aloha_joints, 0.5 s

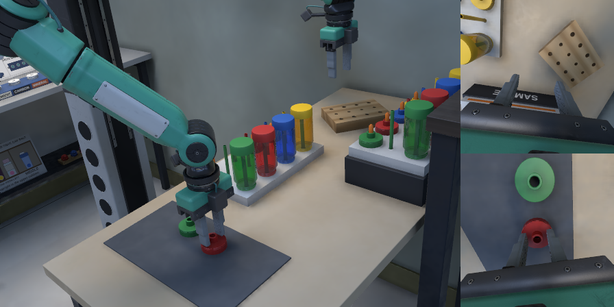R joints 59 33 -111 67 -104 46 -131, 574 -281 35, 1 0 -100, 8 100 0, 32. L joints 30 40 -45 93 48 -90 30, 560 298 196, 0 1 -100, 8 100 1, 60. Torso joints 925. Base. Camera 1153 -837 626, -60 66 -46, 78 62 -11
[0.529, 0.692, -0.777, 1.616, 0.835, -1.577, 0.525, 0.54, 1.035, 0.577, -1.930, 1.164, -1.813, 0.804, -2.290, 0.29, 0.925, 0.000, 0.000, 0.000]

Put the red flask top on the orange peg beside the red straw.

[0.529, 0.692, -0.777, 1.616, 0.836, -1.576, 0.525, 0.54, 1.035, 0.577, -1.929, 1.164, -1.812, 0.805, -2.292, 0.00, 0.925, 0.000, 0.000, 0.000]
